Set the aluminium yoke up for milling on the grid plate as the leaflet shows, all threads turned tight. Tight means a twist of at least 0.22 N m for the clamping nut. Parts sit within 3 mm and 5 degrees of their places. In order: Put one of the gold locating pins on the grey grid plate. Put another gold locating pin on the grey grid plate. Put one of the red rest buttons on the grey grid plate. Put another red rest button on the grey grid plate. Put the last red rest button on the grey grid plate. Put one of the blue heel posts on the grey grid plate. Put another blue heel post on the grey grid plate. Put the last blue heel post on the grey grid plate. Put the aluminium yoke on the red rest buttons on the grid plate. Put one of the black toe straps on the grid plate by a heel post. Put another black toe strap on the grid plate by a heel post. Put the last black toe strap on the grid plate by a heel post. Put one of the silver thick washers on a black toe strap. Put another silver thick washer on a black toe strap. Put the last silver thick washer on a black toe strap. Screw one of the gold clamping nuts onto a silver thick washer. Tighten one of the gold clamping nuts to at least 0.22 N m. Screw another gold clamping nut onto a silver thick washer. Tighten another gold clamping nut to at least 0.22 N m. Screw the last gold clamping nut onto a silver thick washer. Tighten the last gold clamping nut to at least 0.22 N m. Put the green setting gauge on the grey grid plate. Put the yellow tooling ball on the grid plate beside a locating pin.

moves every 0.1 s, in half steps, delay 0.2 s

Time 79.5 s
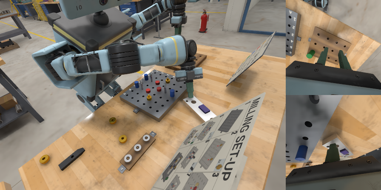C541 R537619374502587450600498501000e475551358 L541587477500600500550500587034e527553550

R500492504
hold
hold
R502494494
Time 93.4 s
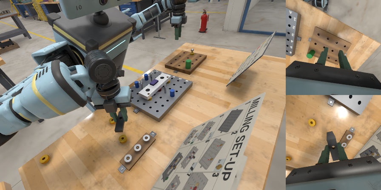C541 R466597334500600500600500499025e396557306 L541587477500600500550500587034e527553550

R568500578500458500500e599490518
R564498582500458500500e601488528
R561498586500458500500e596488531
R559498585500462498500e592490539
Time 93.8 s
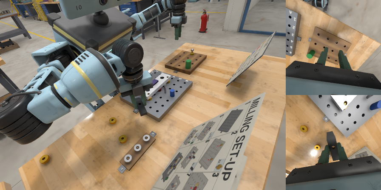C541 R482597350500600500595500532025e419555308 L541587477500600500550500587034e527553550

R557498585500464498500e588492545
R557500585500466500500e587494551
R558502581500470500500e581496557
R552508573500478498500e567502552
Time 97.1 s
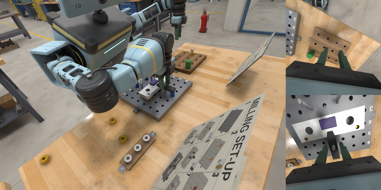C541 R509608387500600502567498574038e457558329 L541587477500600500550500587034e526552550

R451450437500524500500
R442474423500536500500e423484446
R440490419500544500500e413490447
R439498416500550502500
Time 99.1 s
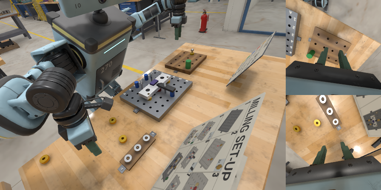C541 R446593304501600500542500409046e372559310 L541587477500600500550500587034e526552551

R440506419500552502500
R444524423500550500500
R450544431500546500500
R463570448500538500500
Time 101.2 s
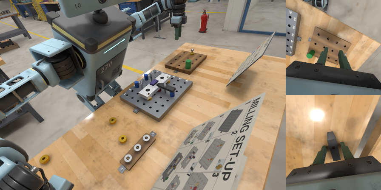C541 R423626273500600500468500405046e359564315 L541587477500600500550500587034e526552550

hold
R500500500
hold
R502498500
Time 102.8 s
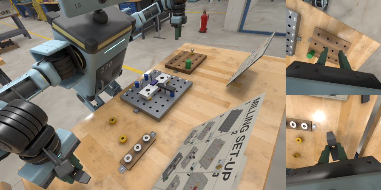C541 R437597291500600499462499408025e365562313 L541587477500600500550500587034e526552550

R568498582502510500500
R568498582500510500500
R565500584500510500500
R561500588502510500500
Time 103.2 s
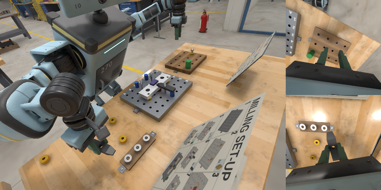C541 R452597309500600500456500410025e376561309 L541587477500600500550500587034e526552550

R557500589502510500500
R551498591500510500500e574488494
R545498595500510500500e574486498
R541498598500510500500e580488502
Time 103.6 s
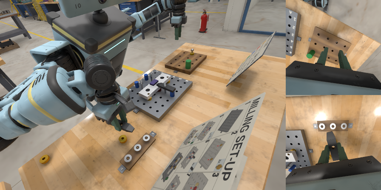C541 R466598328500600500449500414025e393560306 L541587477500600500550500587034e526552550

R533500600502510500500
R526500602502510500500
R520498603500510500500
R516498603500510500500
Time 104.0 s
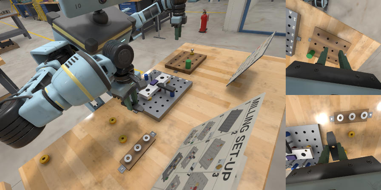C541 R474597350500600500443500418025e411558306 L541587477500600500550500587034e526552550

R512500605500508500500e585484529
R508500605502508500500e586482539
R506500605502508500500e586482545
R508504605500508500500e587484551
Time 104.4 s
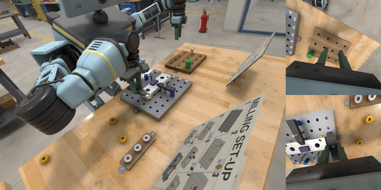C541 R478597374500600499437500422025e430555312 L541587477500600500550500587034e526552550

R507510593500506500500e577490552
R508514577500504500500
R505520548
R501520522
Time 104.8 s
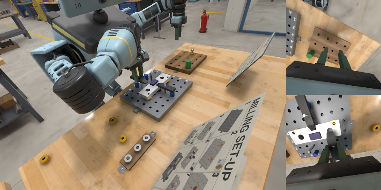C541 R480599395500600499433500425025e449552323 L541587477500600500550500587034e526552550

R500510506
R500502500502500500500
hold
hold
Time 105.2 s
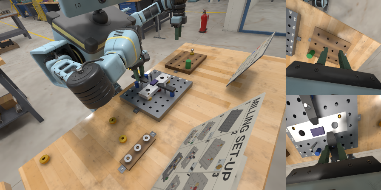C541 R480602400500600500433500426025e455553328 L541587477500600500550500587034e526552550

R500504502
R502508502500502500500
R502512500
R500516500
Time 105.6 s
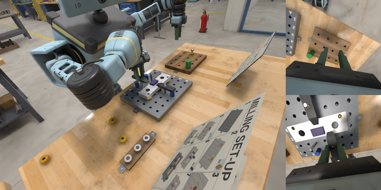C541 R480603400500600500433500426025e455553328 L541587477500600500550500587034e526552551

R500520500
R500522500
R500522500
R500518500
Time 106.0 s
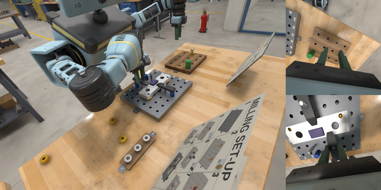C541 R480607400500600500432500427025e455556328 L541587477500600500550500587034e526552551

R500508500
hold
hold
R500502500500500500513
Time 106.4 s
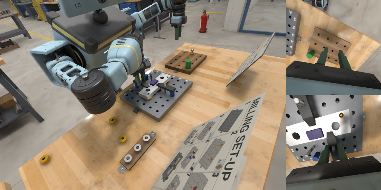C541 R480610400501600500432500426025e455558328 L541587477500600500550500587034e526552551

hold
hold
hold
R500492500
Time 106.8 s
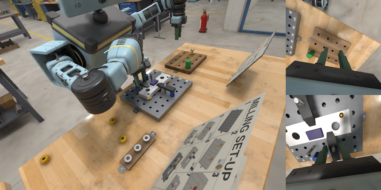C541 R480611400501600500432500426038e455558328 L541587477500600500550500587034e526552551

R500478500
R499460490
R496442472
R491440447500498500508
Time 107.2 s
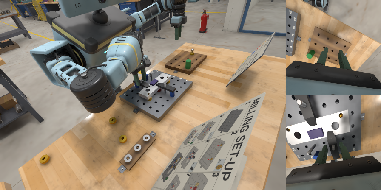C541 R480607400501600500432500426038e455557328 L541587477500600500550500587034e526552551

R486456421498496498500
R485476403496496498500e417492445
R486490397496496496500
R484496393494494496500
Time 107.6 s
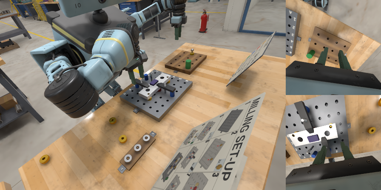C541 R478596386502600499434501425046e445552321 L541587477500600500550500587034e526552551

R484500393494492494500
R486500395494492494500
R486500395494492494500
R486500397494492494500e409510485
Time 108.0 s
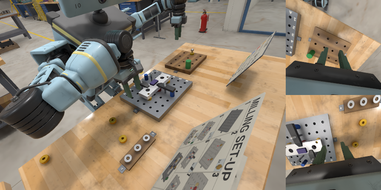C541 R474596362506600496437501422046e423554310 L541587477500600500550500587034e526552551

R486498395494492494500e410504491
R488498395494492492500
R488500395494492492500
R486500395492492492500
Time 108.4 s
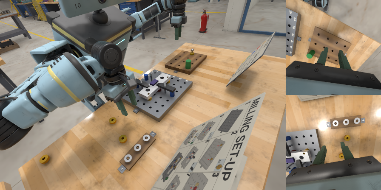C541 R471595339511599493442500418046e402557306 L541587477500600500550500587034e526552551

R486498393492492492500
R486498395494490492500
R488498395494490492500
R488500395494492492500
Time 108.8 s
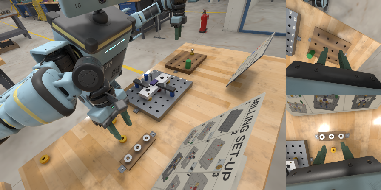C541 R468595315517598490448500415046e387560306 L541587477500600500550500587034e526552551

R486498395494492492500
R486498395494492492500
R486498395494492492500
R488498395494492492500
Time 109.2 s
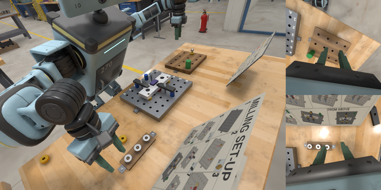C541 R464595292524596488453500411046e378562308 L541587477500600500550500587034e526552551

R488500395494492492500e498496498
R488498395496492492500
R486496395496492492500
R488506397496494494500
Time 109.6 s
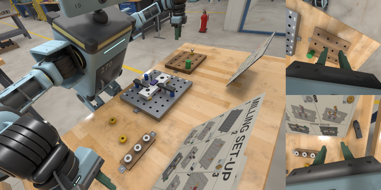C541 R461595268531594487459500409046e377562308 L541587477500600500550500587034e526552551

R488516399494494494500
R491538411496494494500
R494566430496496494500
R497582454
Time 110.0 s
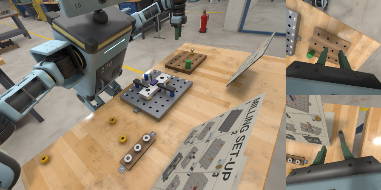C541 R457598246536592486464500407046e383562307 L541587477500600500550500587034e526552551

R499584478
R504568494
R502546500
R500526502
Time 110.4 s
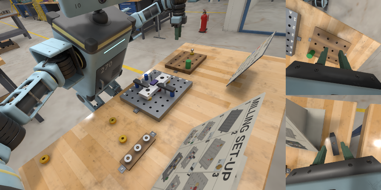C541 R456615237538591486465500406046e389567306 L541587477500600500550500587034e526552551

hold
hold
hold
R504506498
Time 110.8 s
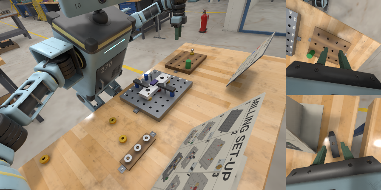C541 R456619237538591486465500406046e388569306 L541587477500600500550500587034e526552551

R508516496
R512526497
R512530497
R510524497e514502499
R506516496
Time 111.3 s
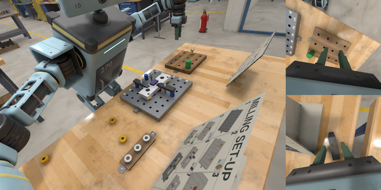C541 R457623237538591486465500406046e391570306 L541587477500600500550500587034e526552551

R504506498
hold
hold
R500502500500500500468
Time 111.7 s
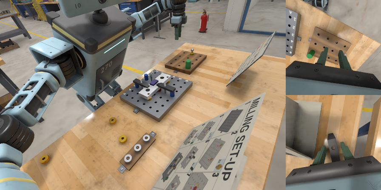C541 R459626236538591486465500406046e393570306 L541587477500600500550500587034e526552550

hold
hold
hold
hold
hold
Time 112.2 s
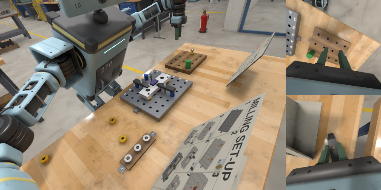C541 R459626236538591485465500406025e393570306 L541587477500600500550500587034e526552551

R500494500
R500480500
R502452500
R500422500
R498402502
R498394502
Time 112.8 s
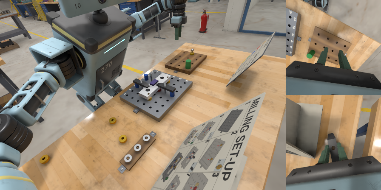C541 R459622236538591486465500406025e392569306 L541587477500600500550500587034e526552550

R487398509
R475404523
R456422540
R439450557
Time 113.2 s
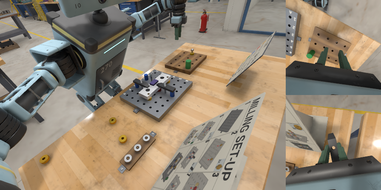C541 R458600237538591486465500406025e392562306 L541587477500600500550500587034e526552551

R430474570
R431492580502500500500
R449500589502502500500
R477502599502504500500
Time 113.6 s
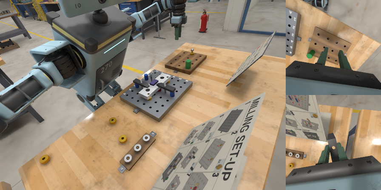C541 R446587248538591485465499406025e374561309 L541587477500600500550500587034e526552550

R502502606502504500500
R522502603502504500500
R532502602502506500500
R536502602502506500500
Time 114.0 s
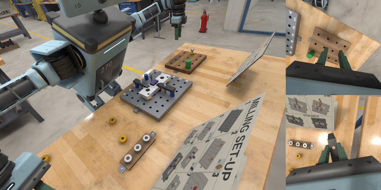C541 R440587269538591484462499407025e357561317 L541587477500600500550500587034e526552551

R538502602502506500500
R539502600502506500500
R539502600502506500500
R537500598502508500500
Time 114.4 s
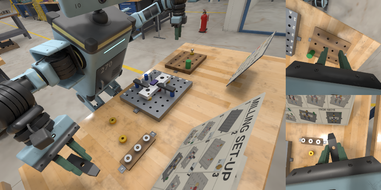C541 R447587291537591482457499410025e356561317 L541587477500600500550500587034e526552550

R537500600502508500500
R537500598502506500500e560492473 Le498500500
R537500598500506500500e572486472 Le498500500
R537500598500508500500
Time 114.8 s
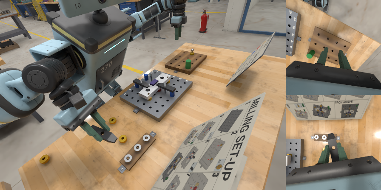C541 R456587314536591480452500412025e364561313 L541587477500600500550500587034e526552550

R535500598502508500500
R535500596502508500500
R535500598500508502500
R537500598500508502500e638470502
